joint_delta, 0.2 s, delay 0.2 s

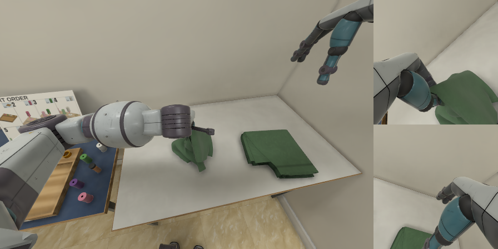R joints 95 65 -38 124 -107 101 -132, 604 -316 494, 0 0 -100, 100 0 0, 119, tips 21 -14 152, 30 130 154, 6 130 155. L joints 81 40 -74 138 28 -102 83, 547 40 195, 7 0 -100, -100 -1 -7, 0, tips 19 -44 154, 25 -64 155, 5 -62 154. Torso joints 482. Base. Camera 192 8 662, 65 7 -76, 11 -99 0

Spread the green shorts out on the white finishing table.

R502500501500501501500500 L553490539522536458495500t505471489i503519492m501507496 T499
